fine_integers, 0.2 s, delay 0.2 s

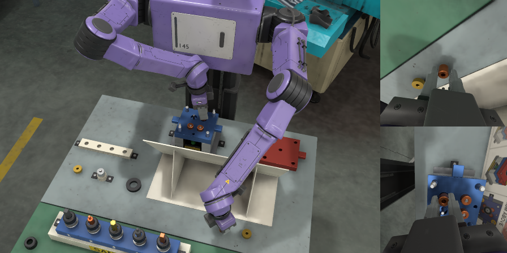R 192 25 946, -4 17 -99, 97 25 0, 21. L 552 169 850, -12 12 -99, -72 -69 0, 26. Base. Camera 1103 201 1975, -62 -15 -77, -24 97 0
19173,2495,94551,-18416,-23726,-1612,2078,55209,16930,84964,-28248,12008,2402,2647,0,0,0

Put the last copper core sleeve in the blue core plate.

19178,2468,93150,-18429,-23728,-1623,49,55199,16934,84872,-28256,11999,2426,9,-14,0,0
